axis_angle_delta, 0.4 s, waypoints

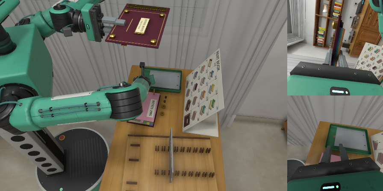R 614 62 147, 25 73 -64, 97 -14 22, 26. L 494 -147 640, 90 -44 -2, -3 -2 -100, 19. Base. Camera 436 -737 1014, 12 61 -78, 97 -23 -3

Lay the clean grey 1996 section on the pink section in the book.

right position: -4.8 -14.2 1.0; rotation: 0.99 0.13 -0.09 12.4
left position: -0.1 -0.1 0.2; rotation: -0.04 -1.00 0.02 1.1; gripper: 0.0
base: 0.0 0.0 0.0
